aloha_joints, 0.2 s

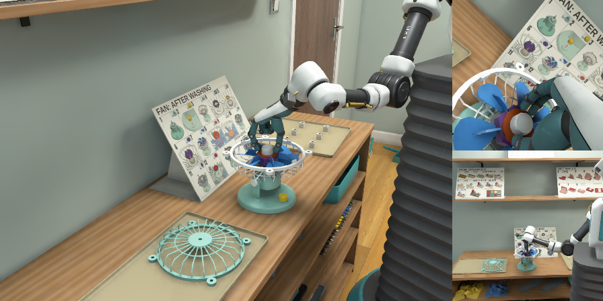R joints 27 -3 76 -36 -87 62, 542 -301 166, -1 0 -100, 43 -90 0, 36, tips 15 21 125, 24 72 125, 6 73 125, -10 41 66, -22 38 59. Torso joints 455. Base. Camera 1281 449 627, -57 -71 -41, -78 63 -2
[0.478, -0.050, 1.328, -0.625, -1.515, 1.082, 0.38, 0.015, 0.021, 0.125, 0.024, 0.072, 0.125, 0.006, 0.073, 0.125, -0.010, 0.041, 0.066, -0.022, 0.038, 0.059, 0.455, 0.000, 0.000, 0.000]

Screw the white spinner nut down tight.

[0.377, 0.030, 1.527, -0.336, -1.371, 0.590, 0.38, 0.015, 0.021, 0.125, 0.024, 0.073, 0.125, 0.006, 0.073, 0.125, -0.010, 0.041, 0.066, -0.021, 0.039, 0.059, 0.455, 0.000, 0.000, 0.000]
